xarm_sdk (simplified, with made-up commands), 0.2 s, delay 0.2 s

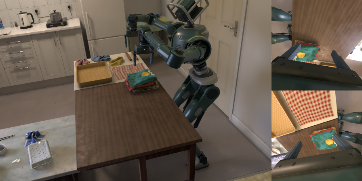R 415 -220 1065, 8 11 -99, -100 -1 -8, 105. L 397 171 1066, 11 -9 -99, 98 17 10, 104. Base. Camera 583 1616 1656, -7 -88 -48, -99 13 -9
right.set_servo_cartesian([415.2, -219.8, 1065.2, -175.2, 6.4, -88.9])
right.set_gripper_position(811)
left.set_servo_cartesian([397.3, 170.6, 1066.3, 174.4, 6.4, 99.3])
left.set_gripper_position(807)
base.move(0.0, 0.0, 0.0)

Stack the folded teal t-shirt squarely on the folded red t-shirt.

right.set_servo_cartesian([372.3, -239.8, 1070.6, -173.4, 5.8, -90.8])
right.set_gripper_position(848)
left.set_servo_cartesian([358.3, 195.6, 1072.2, 172.5, 5.8, 100.2])
left.set_gripper_position(850)
base.move(-0.1, 0.1, 0.0)
